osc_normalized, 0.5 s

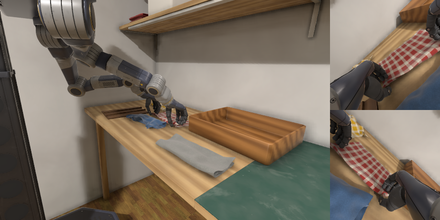R 513 -84 779, 8 1 -100, 99 12 8, 24, tips 15 27 124, 21 66 125, 4 67 125, -12 68 122, -28 69 109. L 526 130 779, 9 -2 -100, -99 12 -9, 25, tips 15 -27 124, 21 -67 125, 4 -67 125, -12 -67 122, -28 -69 109. Base. Camera 0 -721 1070, 56 78 -27, 82 -58 1

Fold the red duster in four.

[0.000, 0.000, 0.000, 0.000, 0.000, 0.000, 0.78, 0.000, 0.044, 0.001, 0.000, -0.044, 0.001, 0.000, -0.056, 0.001, 0.000, -0.060, 0.000, 0.000, -0.060, 0.000, 0.000, 0.000, 0.000, 0.000, 0.000, 0.000, 0.76, 0.001, -0.039, 0.000, -0.003, 0.027, -0.001, 0.003, 0.062, 0.002, 0.000, 0.068, 0.000, 0.000, 0.062, 0.000, 0.000, 0.000, 0.000]
